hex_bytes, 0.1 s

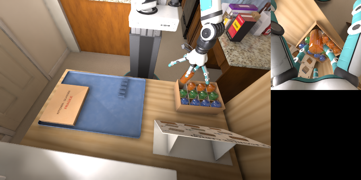R 329 538 501, -1 100 0, 96 1 -28, 158, tips 0 -118 127, 111 -36 129, 19 27 154, -69 95 129, -29 -9 153. Base. Camera 1552, 1 83 56, 100 -2 0

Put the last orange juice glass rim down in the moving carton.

7FD80885F8097FB7FA000800800800800800800800800800800800800800800800800800800
